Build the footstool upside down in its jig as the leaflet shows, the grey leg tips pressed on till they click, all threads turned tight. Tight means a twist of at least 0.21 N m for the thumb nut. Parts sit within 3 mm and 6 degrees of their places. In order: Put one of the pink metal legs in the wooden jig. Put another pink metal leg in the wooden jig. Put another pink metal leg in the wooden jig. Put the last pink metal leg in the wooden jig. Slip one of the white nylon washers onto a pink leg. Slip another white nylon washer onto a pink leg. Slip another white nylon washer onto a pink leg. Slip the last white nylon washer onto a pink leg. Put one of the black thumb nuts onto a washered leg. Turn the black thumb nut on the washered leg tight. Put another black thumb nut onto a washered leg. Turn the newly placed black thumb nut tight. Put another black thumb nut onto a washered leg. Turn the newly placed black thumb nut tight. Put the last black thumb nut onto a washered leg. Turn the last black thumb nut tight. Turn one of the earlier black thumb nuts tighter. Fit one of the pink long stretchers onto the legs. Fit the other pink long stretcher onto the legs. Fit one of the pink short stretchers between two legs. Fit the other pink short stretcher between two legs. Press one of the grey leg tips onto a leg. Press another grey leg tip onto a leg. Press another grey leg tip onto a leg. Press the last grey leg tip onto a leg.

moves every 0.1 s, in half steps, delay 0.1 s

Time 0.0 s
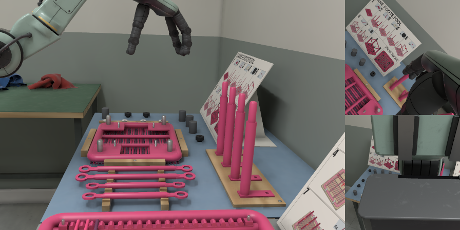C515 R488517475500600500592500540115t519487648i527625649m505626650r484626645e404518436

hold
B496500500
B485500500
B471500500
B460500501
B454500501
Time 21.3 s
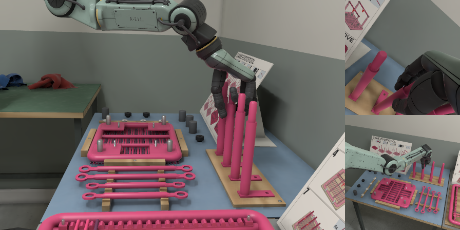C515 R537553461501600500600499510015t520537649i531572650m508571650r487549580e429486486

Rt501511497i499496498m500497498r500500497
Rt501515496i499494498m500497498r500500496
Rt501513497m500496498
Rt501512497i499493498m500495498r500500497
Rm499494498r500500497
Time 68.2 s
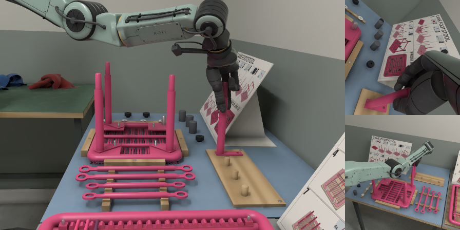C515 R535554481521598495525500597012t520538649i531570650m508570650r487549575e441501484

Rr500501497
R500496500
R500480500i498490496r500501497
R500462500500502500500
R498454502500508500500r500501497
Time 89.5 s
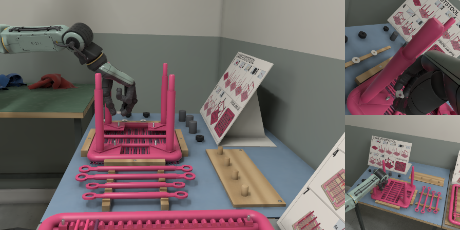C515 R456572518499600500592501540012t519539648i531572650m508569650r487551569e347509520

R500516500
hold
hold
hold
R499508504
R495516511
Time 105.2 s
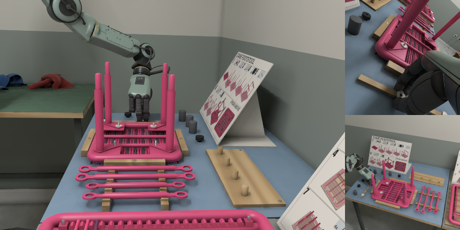C515 R473588558500600500494500400012t519540649i531570650m509573650r487548576e406490549

Rr500500497
Rr500501497
R498500500
R500492500
R501482496r500501498
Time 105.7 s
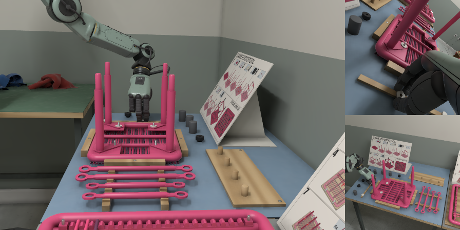C515 R473588558500600500494500400012t519540649i531570650m509573650r487549571e405491549

R504472483
R506466465
R507458445
R509452426500502500500
R511452414502502500500
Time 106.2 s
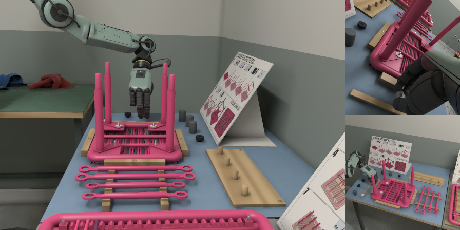C515 R474580551500600500494500400012t519539649i531569650m509573650r487550569e400496543

R513458408502502500500
R514466405500502500500
R516474403
R516484401498502500500
R518492399
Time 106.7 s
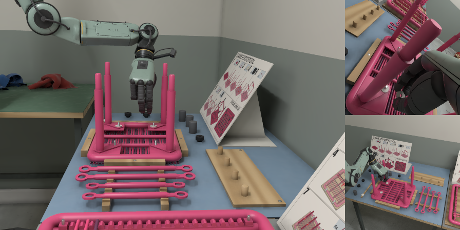C515 R478569526500600502493502400012t519539649i531569650m509573650r487550569e395501530

R518496399498502500500
R516500399
R516502399498502498500
R516506401
R515514409496502499500
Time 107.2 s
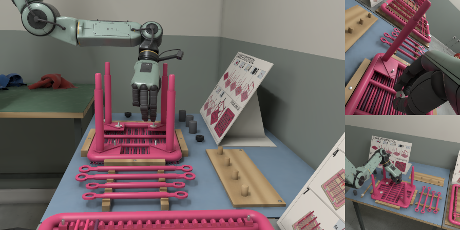C515 R483568498500600502491502400012t519539649i531569650m509573650r487550569e397501521

R512524422
R509528446
R506526469498502498500
R504516487
hold
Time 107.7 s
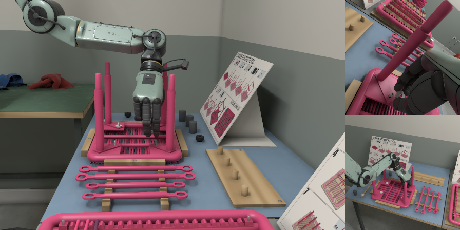C515 R486574480500600501489501401012t519539649i531569650m509573650r487550569e402498515

hold
hold
R506508499
R512516497
R510516497
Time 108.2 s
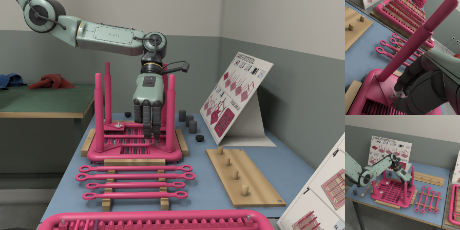C515 R487576480500600500489500401012t519539649i531569650m509573650r487550569e403498515

R508514499
R504512500
R502510500
R500510500
R500512500t501505498i500498499m499497499r500501500
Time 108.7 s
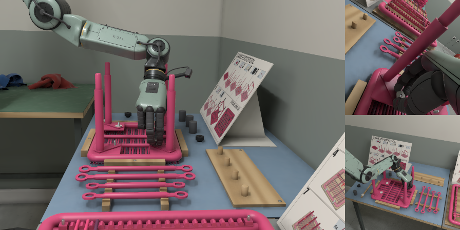C515 R489580479500600500489500401012t519539649i531569650m509573650r487550569e406496515

Rt500502500i500499500m500499500r500501500
Rt501500500i500501500m500501500r500499500
Rt500499500i500502500r500499500
Rm500502500
Rt500499500i500503501
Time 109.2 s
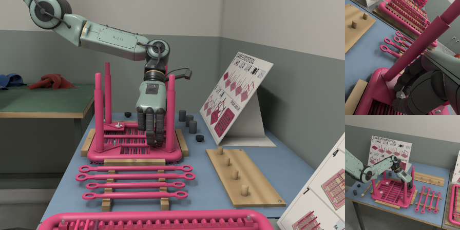C515 R489580479501600500489500401015t519537649i531569649m508574650r487550569e407495515

Rt500498500i500505501m500503500
Rt500494500i500511501m500505500r500499503
Rt500496500i500513501m500504500r500499506
Rt500498500i501513501m500502500r500499507
Ri501511501r500499506
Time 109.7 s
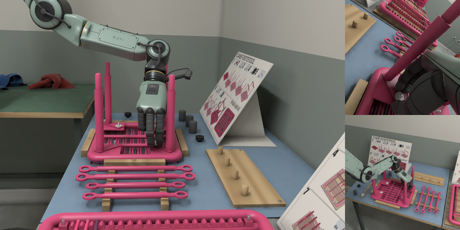C515 R489580479501600500489500401025t519533649i530575649m508579650r487549572e407495515

Rr500500504
Rr500500503
hold
Rt500501500i501503502
hold
Ri501502502
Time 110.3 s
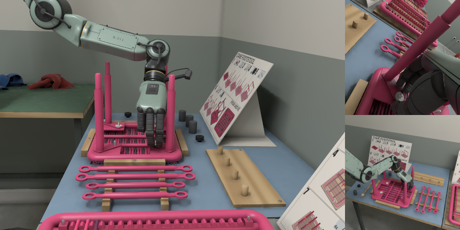C515 R489580479501600499489500401028t519533649i531581649m508579650r487548579e407495515

R498504500
R498488500i500502501
R497468504
R491456525i500498500
R484456550500498500500i500496499
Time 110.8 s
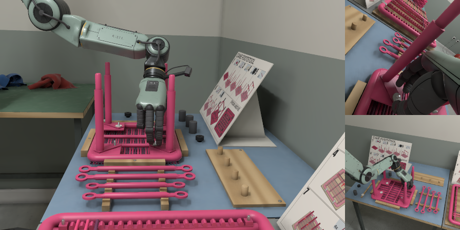C515 R489577480500600500489500401028t519534649i531583651m508579650r487548579e405497515

R477470577
R476482596500498498500
R473490604500496500500
R471492604500494502500
R469490605500494502500
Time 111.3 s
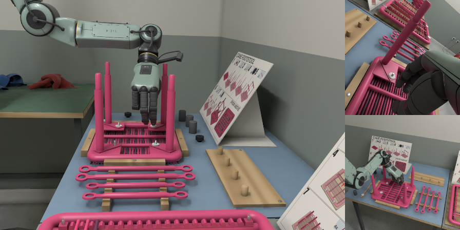C515 R483569501502600499492499400026t519534649i531579650m508579650r487548579e395501523

R467490605500492504500
R464488603500492504500
R460490602502490504500
R454492598503490506500
R447496595501490506500
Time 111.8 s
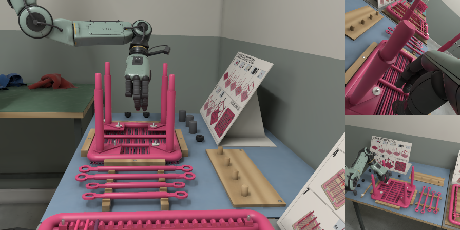C515 R473566529500600499499499400026t519534649i531579650m508579650r487548579e388503531

R436506589499488504500
R425518578498488502500
R417530563498492500500
R411540547
R413548529502506498500
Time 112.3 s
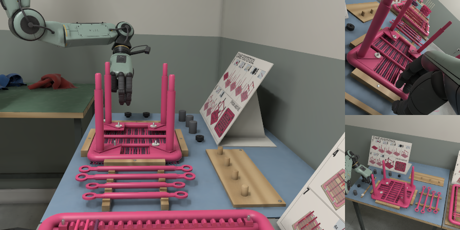C515 R454569551499600496509496400026t519534649i531579650m508579650r487548579e378506534

R421550514504514498500
R442544503506518499500
R464532498506520501500
R481518496504514501500
hold
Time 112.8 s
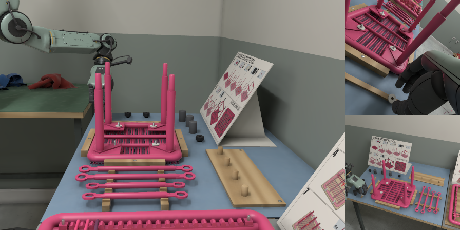C515 R437580555501600499497499400026t519534649i531579650m508579650r487548579e369508531

hold
hold
R508514501
R516528500
R512532501
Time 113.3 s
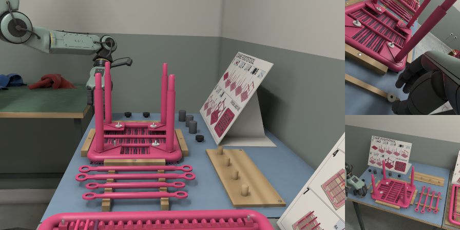C515 R436582554500600500494500400026t519534649i531579650m508579650r487548579e370508531

R504530501502500500500
R500518500
hold
hold
Rt501502500i500497500m500498500
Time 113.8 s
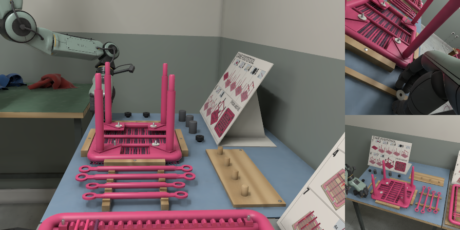C515 R438588555500600500494501400026t519534649i531579650m508579650r487548579e372507533

Rt500506500i500494500m500494500
hold
Rt500506500i500493500m500494500
Rt500506500i500494500m500499500
Rt500504499i500494499
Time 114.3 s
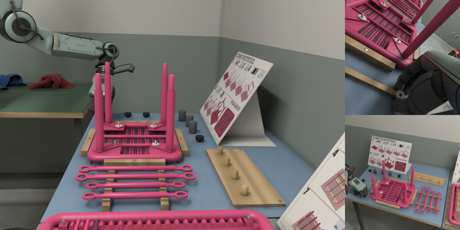C515 R438588555500600501494501400016t519538649i531573650m509574651r487548579e372507532

Ri499498499m500497499
Rt501508498i499497499m499494498r500500498
Rt501509498i499497499r500500496
hold
Rr500500496
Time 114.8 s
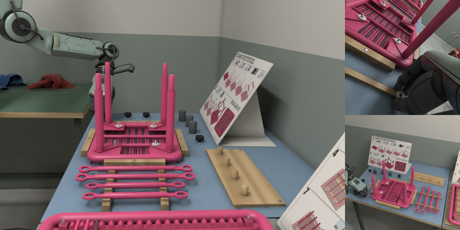C515 R438588554500600501494501400013t519540649i531570650m508573650r487549578e372507532

Rt501507498r500500497
hold
R498500500r500501497
R500492500500496500500
R504478501500492500500
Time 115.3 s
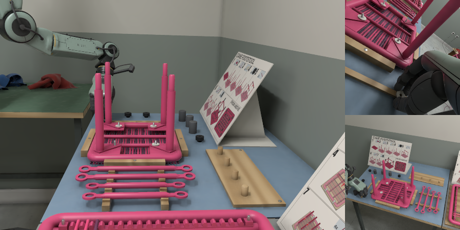C515 R438588554500600500494500400012t519540649i531570650m508573650r487549573e372507532

R512466501500482500500r500501498
R520460498502472500500
R526460495502466500500
R527460491500464500500
R529460486500464498500
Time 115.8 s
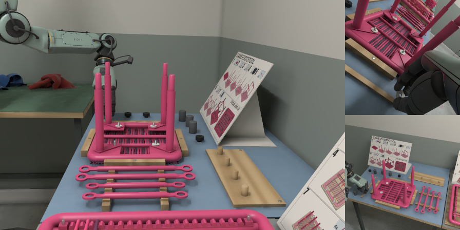C515 R442579554500600502515502401012t519540649i531570650m508573650r487550570e368508529

R526462485500464498500
R526462485500464498500
R526462483498464498500
R526464481498464498500
R524466481500464498500
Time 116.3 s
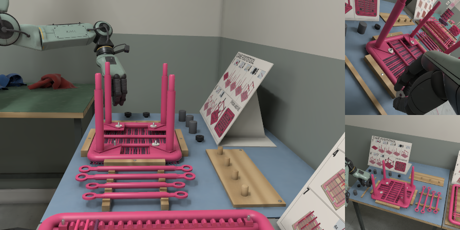C515 R450568550499600501548501412012t519540649i531570650m508573650r487550570e362509524

R524466479500464498500
R524468479498464498500
R524470479500464498500
R521472477500464496500
R519474475500464496500
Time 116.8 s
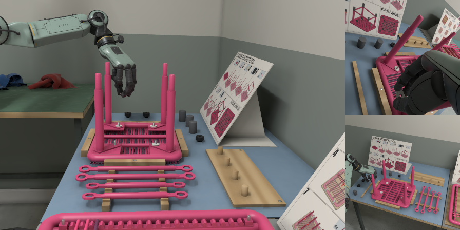C515 R457559544500600500575501434012t519540649i531570650m508573650r487550570e356510519

R519476473500464498500
R517480474500466498500
R517482474500466496500
R515484474501464496500
R513486472502464498500i499496498r500501499
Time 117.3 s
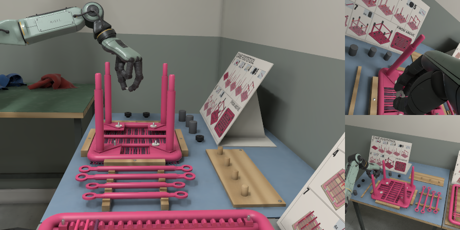C515 R462553538501600500593499463012t519540649i531570650m508573650r487550570e351509517

R512488470502464498500
R510494469502464498500
R508496469502464498500
R506500469502464498500
R506502467504464500500
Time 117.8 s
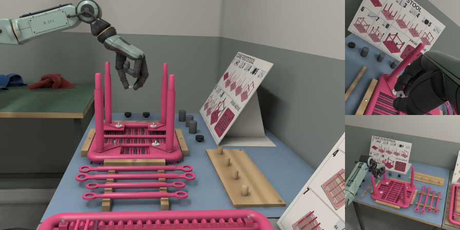C515 R465550530502600503600498498012t519540649i531570650m508572650r487551569e349509518

R504504467504464500500
R504506465502464500500
R502510466502464500500
R502512466502464502500
R500514464500464502500
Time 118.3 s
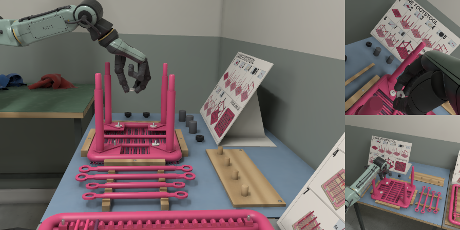C515 R466552521501600507595496532012t519540649i531570650m508572650r487551569e355510518

R499514462500464502500
R497514462500464502500
R498516464500466502500
R498516464500464502500
R495516462500464502500
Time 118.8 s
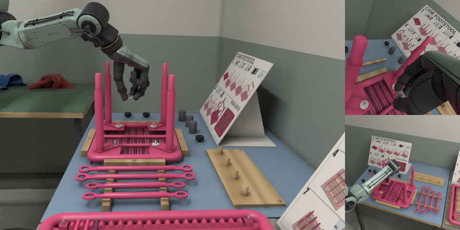C515 R466556511498600507578497562012t519540649i531570650m508572650r487551569e366509514

R495516462498464500500
R495516462498464500500
R495516462498464500500
R495516462498464500500
R495516462498464500500
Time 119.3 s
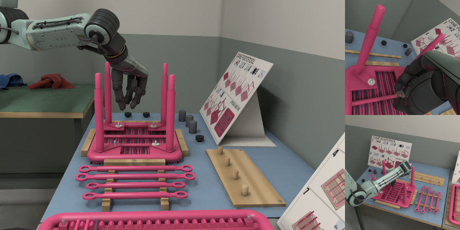C515 R464560500496600506552497585012t519540649i531570650m508572650r487551569e379506506

R497516462496464499500
R496516464496464499500
R496514466498464498500
R496514464498464498500
R496516464498466498500
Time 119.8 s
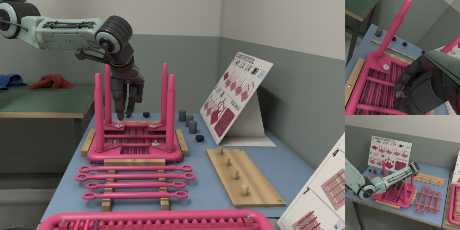C515 R463565490497600502519499598012t519540649i531570650m508572650r487551569e390501499

R496518466498466498500
R496518470500464498500
R497518472500464496500
R495518474498464496500
R495520478498464498500
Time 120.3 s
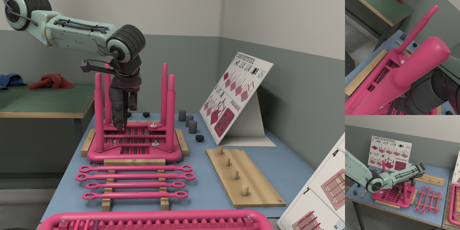C515 R462570481499600501485499599012t519540649i531570650m508572650r487551569e400495492

R498520484498468498500
R501518490500474500500
R500510496500484500500
hold
hold
